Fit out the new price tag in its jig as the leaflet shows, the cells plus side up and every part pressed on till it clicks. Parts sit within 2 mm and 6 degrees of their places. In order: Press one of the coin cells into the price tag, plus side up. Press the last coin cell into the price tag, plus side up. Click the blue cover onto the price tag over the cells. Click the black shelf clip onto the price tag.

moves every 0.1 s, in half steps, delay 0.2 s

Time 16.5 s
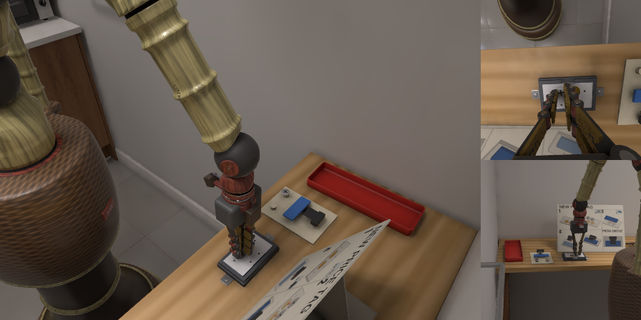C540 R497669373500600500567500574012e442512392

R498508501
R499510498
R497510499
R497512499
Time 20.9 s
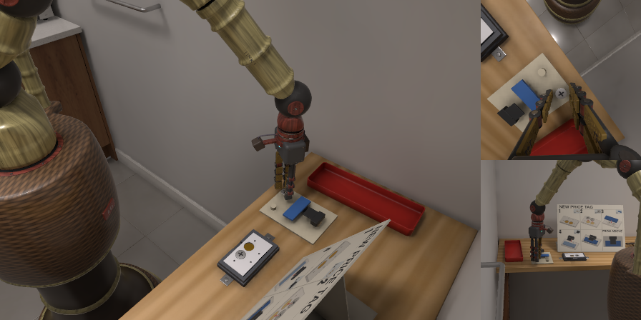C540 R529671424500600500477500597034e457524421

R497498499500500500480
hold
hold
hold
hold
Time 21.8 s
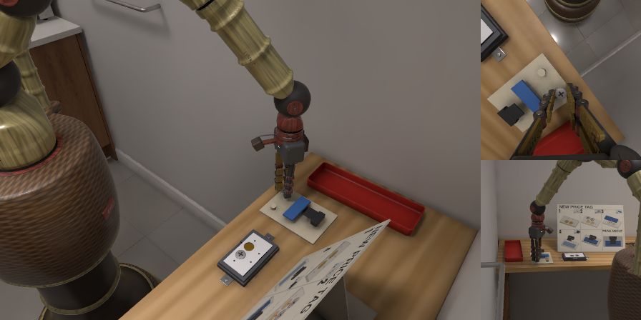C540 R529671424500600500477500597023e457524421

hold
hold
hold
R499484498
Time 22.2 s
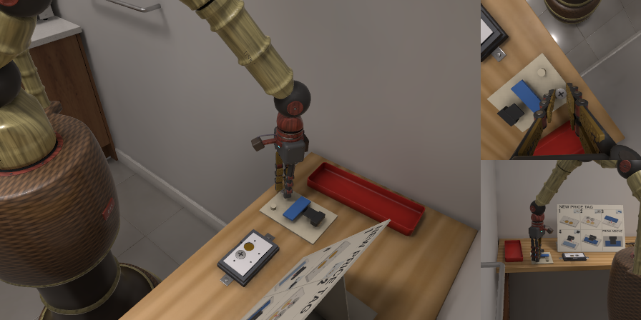C540 R529671424500600500477500597022e457524421

R496468495
R489440481
R475426463
R462434436
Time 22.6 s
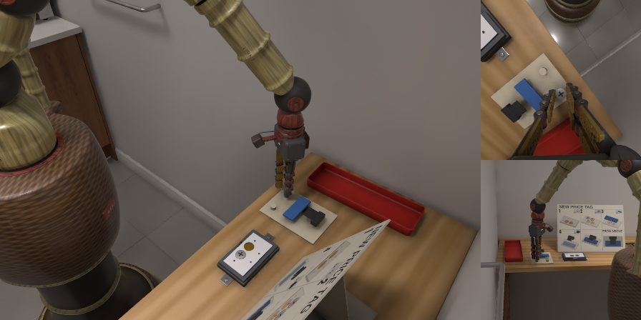C540 R528666423500600500477500597022e455520420

R447462414
R442486404
R443494401
R443498401
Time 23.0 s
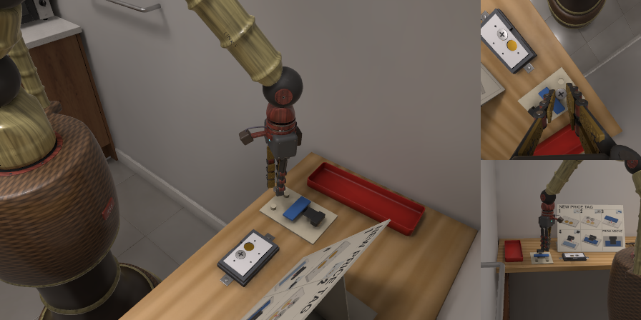C540 R519657407500600501477499597022e447510412

R441500402
R442510404
R446520411
R461538434
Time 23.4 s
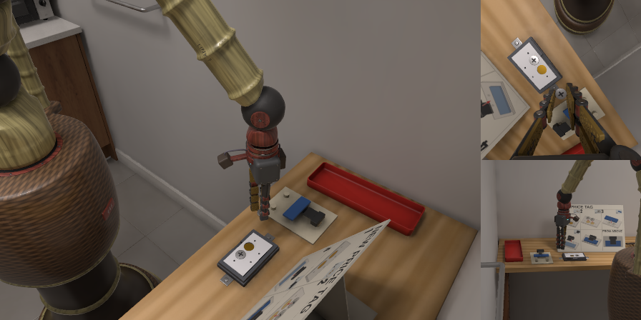C540 R508658388500600501477499597022e441507401

R476548460
R489540486
R496520497
R498504501
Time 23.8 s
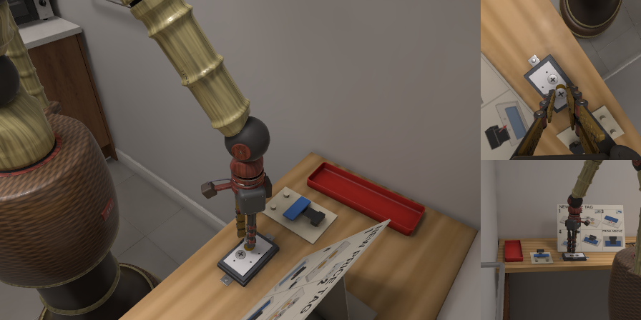C540 R502667378500600501477499597022e443512395

hold
hold
hold
hold
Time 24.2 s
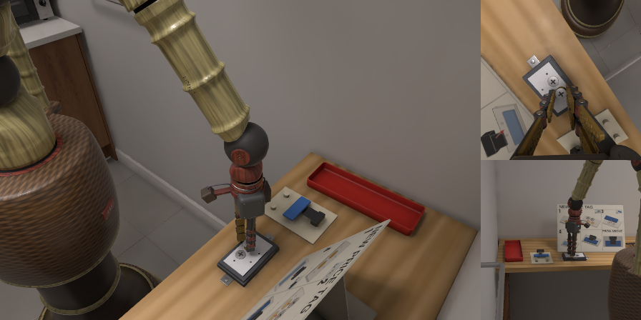C540 R502667378500600500477500597022e443512395

hold
hold
R499496503
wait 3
R497502499
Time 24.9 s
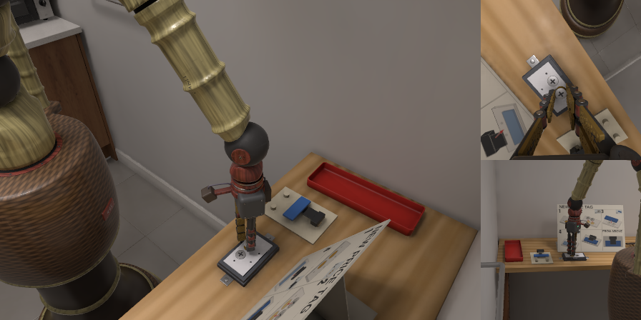C540 R502667379500600500477500597022e443512395

R498506501
R498508501
R498506501
R497504499
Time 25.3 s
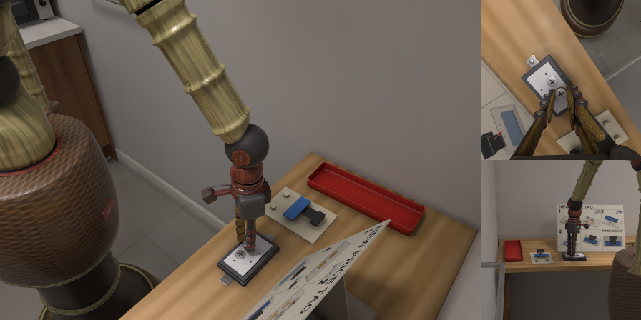C540 R502669379500600500477500597022e444513395

R497504499
hold
R498500501
hold
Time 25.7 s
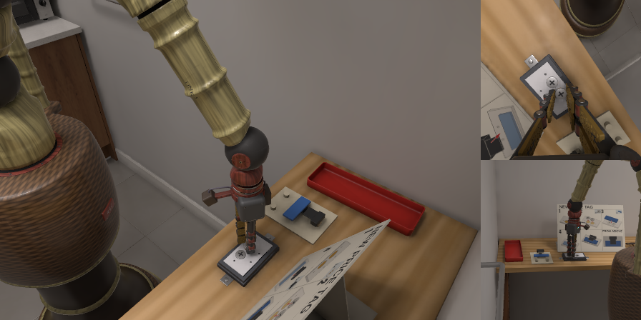C540 R502670379500600500477500597022e445514395

hold
hold
R497498499500500500510
R497498499500500500507
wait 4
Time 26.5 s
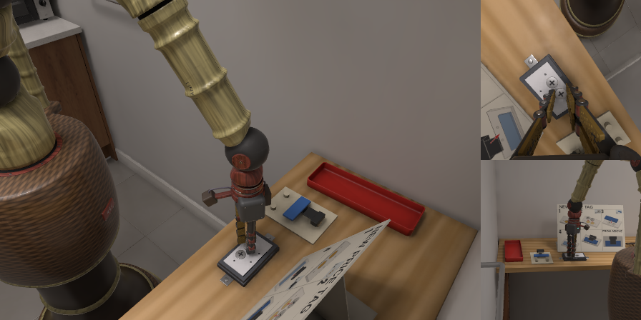C540 R502670379500600500477500597027e445514395

R498496501
R498490501
R498488501500500500483
hold
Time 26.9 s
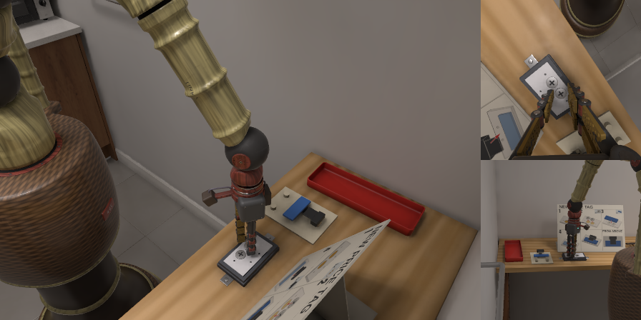C540 R502670379500600500477500597029e445514395

R497496499
hold
hold
hold
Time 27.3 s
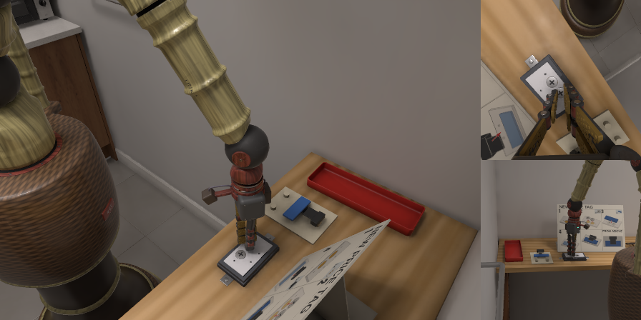C540 R502669379500600500477500597012e444513395

R498498501
R498504501
R497508499
R497510499
R497510499
R497512499
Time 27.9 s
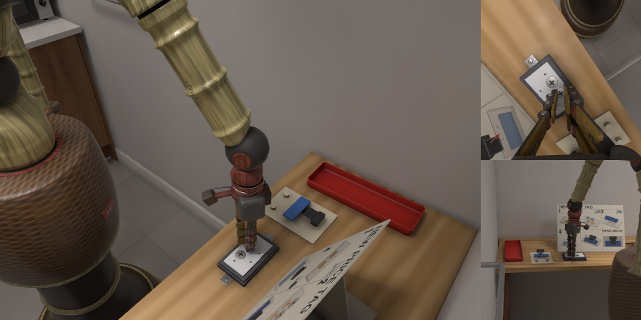C540 R502670379500600500477500597012e445514395

hold
hold
R497504499
R498492501500500500540
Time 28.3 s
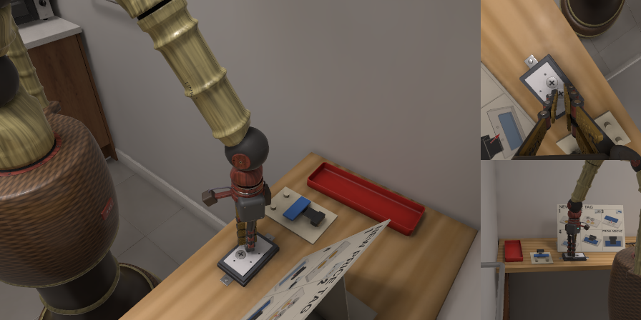C540 R502670379500600500477500597012e445514395

R502466504500508500540
R507438510500518500540
R522430523499528498540
R536444538500536500540
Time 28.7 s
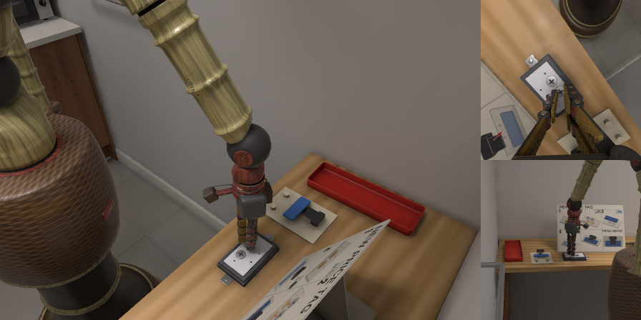C540 R503665379500600500483500599013e443511396

R551468551500540500540
R560484555500540500540
R560494555502538499540
R558496556502538499540
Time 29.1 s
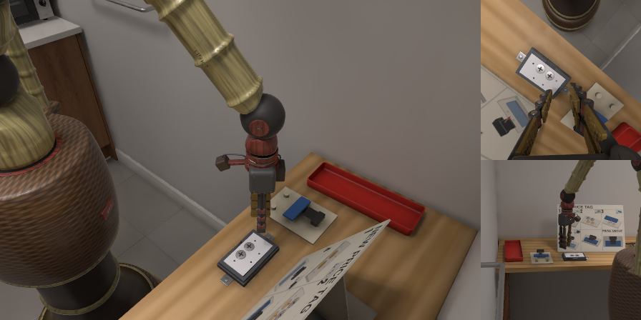C540 R513657389500600499509501600045e444509402

R558496554502538499540
R558498554502538499536
R557506553502538499500
R554514552501538497500
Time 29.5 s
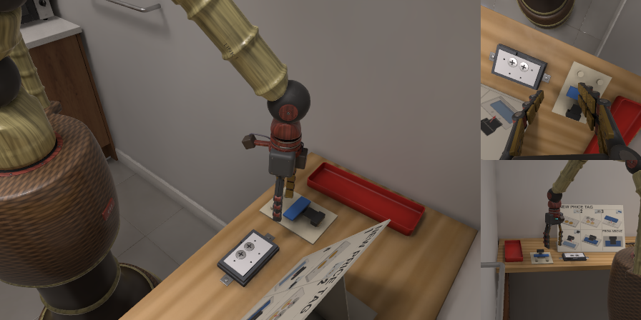C540 R527658401499600500539500592085e450514408

R540524536501538497500
R525530524502538499500
R508524507502530499500
R501512502501520497500
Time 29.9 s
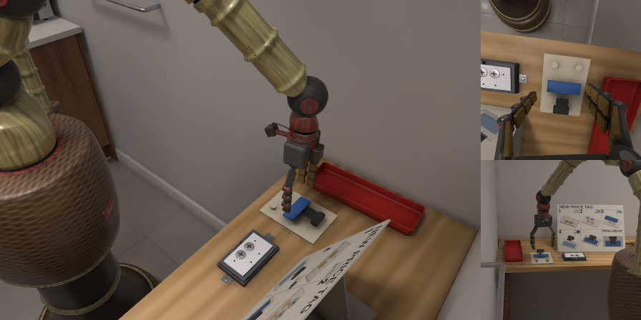C540 R535663409499600500562501578098e457521412

hold
R497498499500502500500
R497498499500500500500
hold
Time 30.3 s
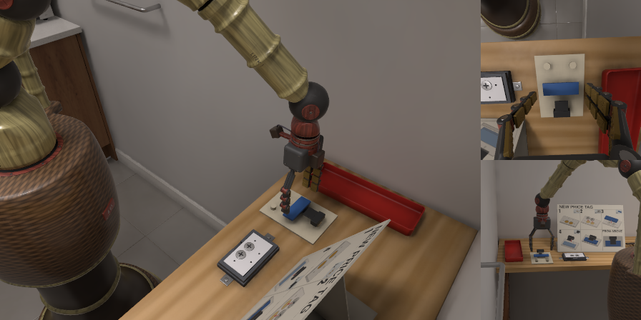C540 R535664409500600500567500575098e457523412

hold
R496506497
R496516497
R497528499
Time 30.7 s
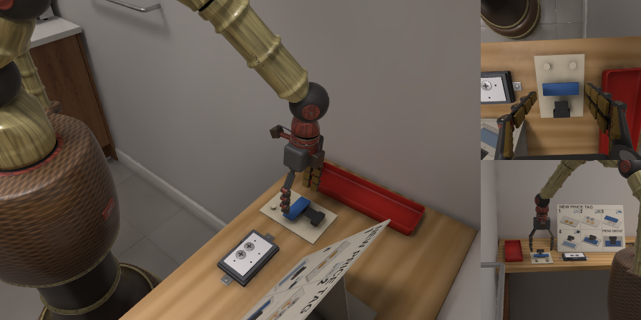C540 R535665409500600500567500575098e458523412

R499530498
R497524499
R496512497
hold
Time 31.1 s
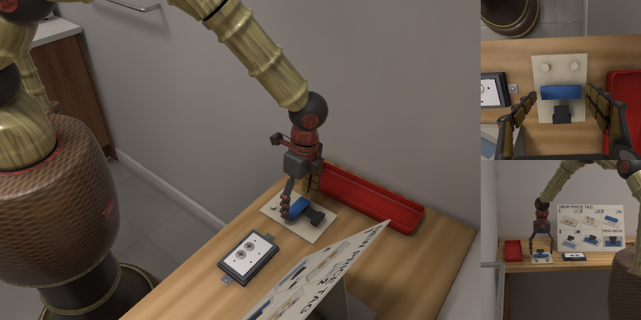C540 R535671408500600500567500575098e460527412

hold
R497496499500500500474
hold
hold
hold
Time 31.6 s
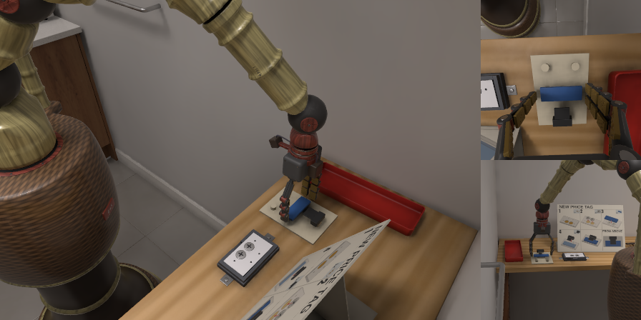C540 R535672408500600500567500575098e460527412

hold
hold
hold
hold
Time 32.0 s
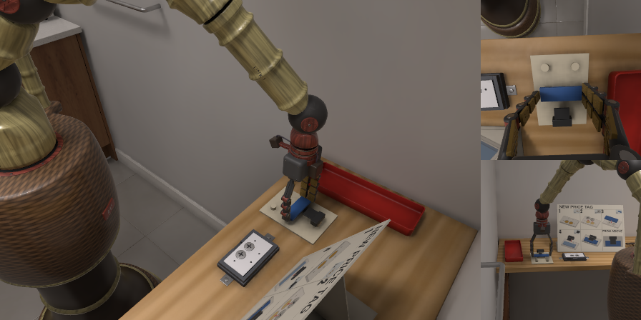C540 R535672408500600500567500575085e460527412

hold
hold
hold
hold
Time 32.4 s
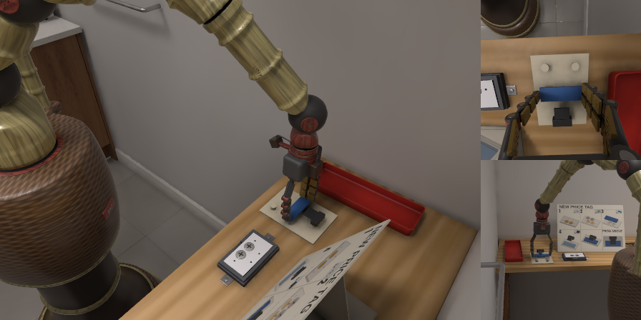C540 R535672408500600500567500575085e460527412

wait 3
R496498497
hold
hold
R497486499
R493472495
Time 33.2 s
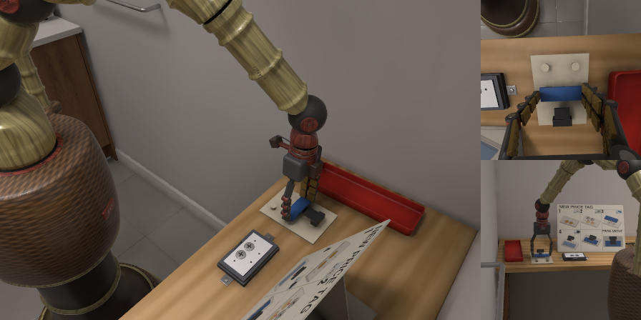C540 R535672408500600500567500575084e460527412

R475454476
R451450455
R434460437
R422480427
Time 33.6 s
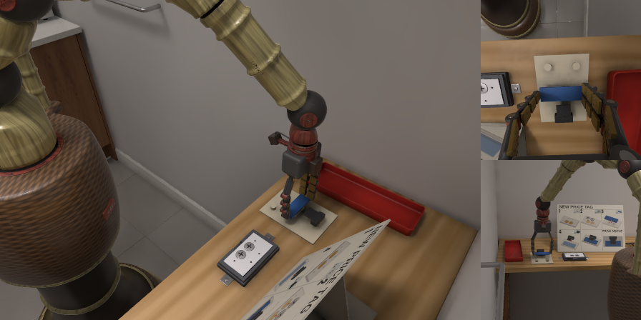C540 R532666406500600500566500575084e455520410

R418494422
R419498424
R421498425
R420502428
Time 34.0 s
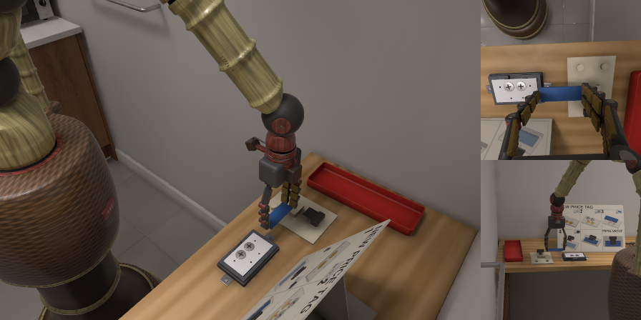C540 R514663389501600501567499575084e447513402

R434510437
R449518454
R474518475
R489514492
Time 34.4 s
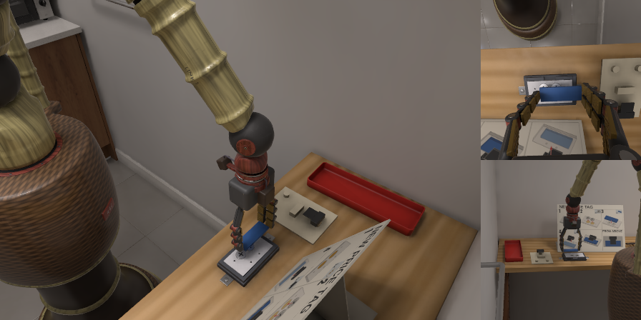C540 R502664378500600501567499575084e441510395

hold
hold
hold
hold
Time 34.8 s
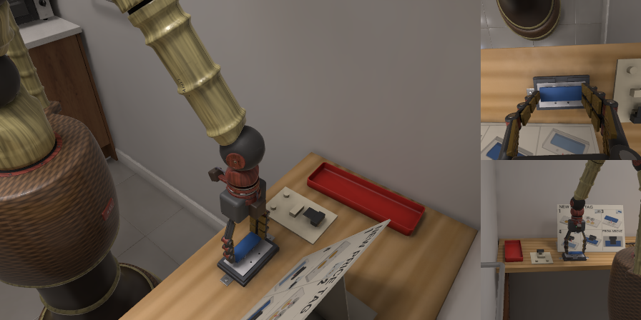C540 R500667376500600500567500575084e442512394

hold
R497502499
R497506499
R498508501
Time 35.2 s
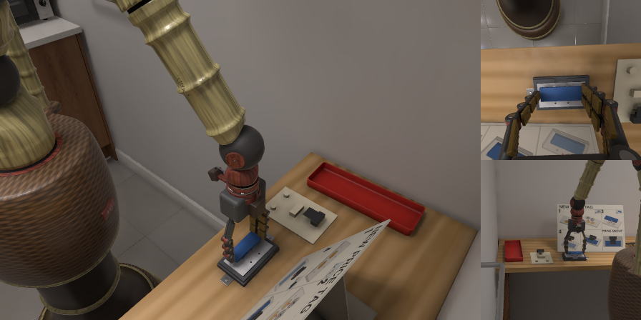C540 R500667376500600500567500575084e442512394

R498506501
R498506501
R497506499
R499504498
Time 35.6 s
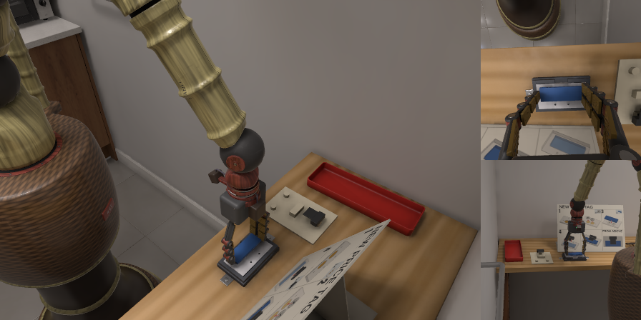C540 R500669376500600500567500575084e443513393

R497504499
R497504499
hold
hold
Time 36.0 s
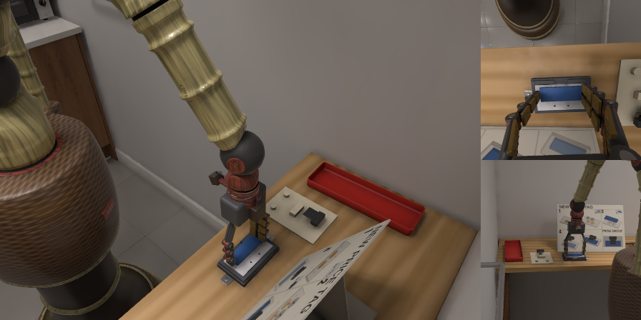C540 R500670376500600500567500575084e444514393

R497504499
R497508499
R497514499
R497518499
R497520499
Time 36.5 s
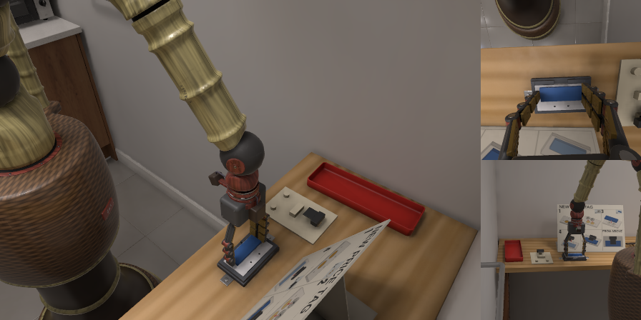C540 R500671376500600500567500575084e444514393

R497520499
hold
hold
R496510497500500500506
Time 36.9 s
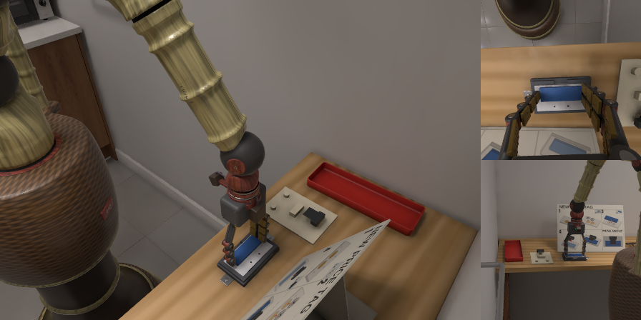C540 R500671376500600500567500575084e444515393

R496500497500500500511
R495498498
R496498500
hold
hold
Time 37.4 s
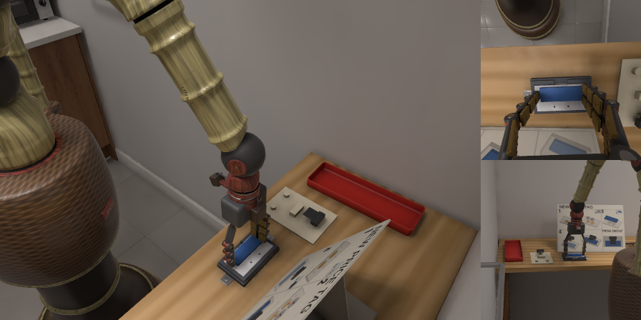C540 R500671376499600500567500575096e444514393

hold
hold
hold
hold
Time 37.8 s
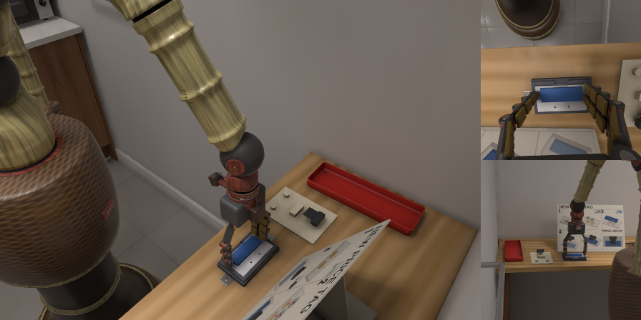C540 R500671376500600500567500575096e444514393

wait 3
R498486501
R501472502
R514446506
R529430515500502500460
R556436528500502500460
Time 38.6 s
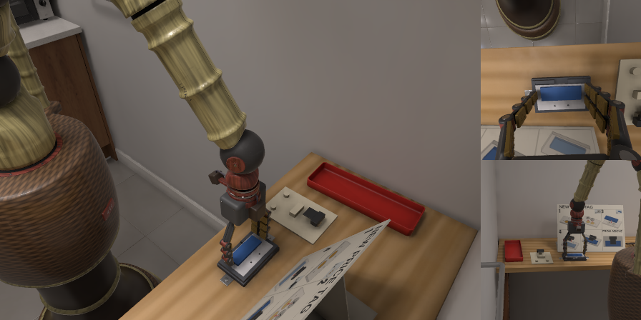C540 R500668376500600500567500575096e442511394

R576460538500500500460
R589484546
R595494545500500500460
R591498545
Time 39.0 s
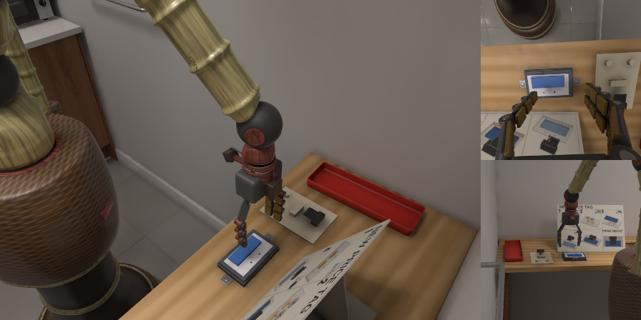C540 R513657382500600500567500574092e445511399

R590496543
R587496542
R587500542
R573510536
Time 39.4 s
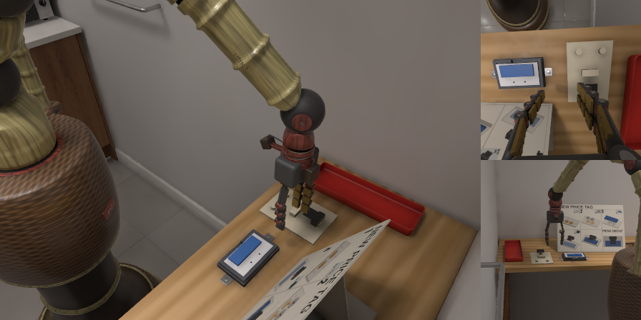C540 R532657391499600499567501574058e455520404

R554518525
R526516512
R508510503
hold
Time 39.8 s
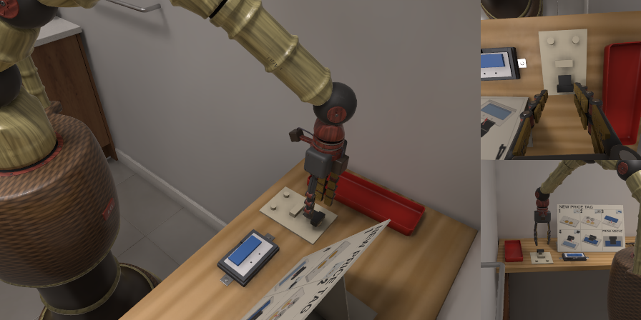C540 R546660398499600499567501574054e462528407

hold
hold
R499498498502500499500
hold
